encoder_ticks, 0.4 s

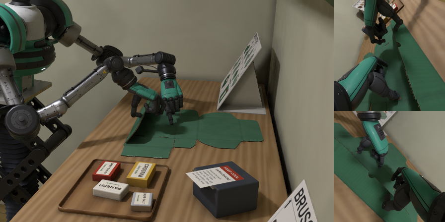R joints 32 24 -33 115 20 -85 25, 503 -81 50, 6 0 -100, 96 29 5, 27, tips 16 19 106, 16 78 108, 6 44 74, -10 40 66, -21 39 60. L joints 53 26 -47 83 67 -69 -40, 554 49 14, 10 2 -99, -27 96 -1, 60, tips 13 4 125, 12 -100 124, 6 -44 73, -10 -41 65, -21 -39 59. Torso joints 269. Base. Camera 769 -1414 533, -14 94 -32, 99 16 2
2411,2324,1669,3360,2277,1085,2333,27,16,19,106,16,78,108,6,44,74,-10,40,66,-21,39,60,2646,2343,1519,2996,2812,1263,1595,60,13,4,125,12,-100,124,6,-44,73,-10,-41,65,-21,-39,59,269,0,0,2048

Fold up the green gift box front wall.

2415,2310,1658,3274,2267,1159,2313,29,16,16,106,16,78,108,6,44,74,-10,40,66,-21,39,60,2644,2335,1515,2967,2817,1266,1575,59,15,4,125,15,-97,125,6,-44,72,-10,-41,65,-21,-39,59,268,0,0,2048
